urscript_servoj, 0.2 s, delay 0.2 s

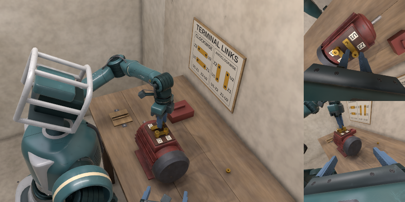R joints -38 49 69 138 -55 69 -39, 297 -291 229, 57 75 -34, 81 -58 7, 110. L joints 104 17 -80 91 -76 104 -155, 428 24 216, 0 0 -100, 78 62 0, 29. Torso joints 257. Base. Camera 37 -758 1074, 31 70 -65, 92 -40 0
servoj([-0.6655, 0.8638, 1.2015, 2.4129, -0.9592, 1.2040, -0.6754]) # right
rq_move(0) # right
servoj([1.8132, 0.3000, -1.3914, 1.5900, -1.3302, 1.8127, -2.7037]) # left
rq_move(188) # left
set_torso([0.257])
set_base([0.000, 0.000, 0.0000])

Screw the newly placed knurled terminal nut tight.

servoj([-0.6658, 0.8630, 1.2002, 2.4129, -0.9601, 1.2037, -0.6767]) # right
servoj([1.9198, 0.3171, -1.5323, 1.5900, -1.2310, 1.7045, -1.8273]) # left
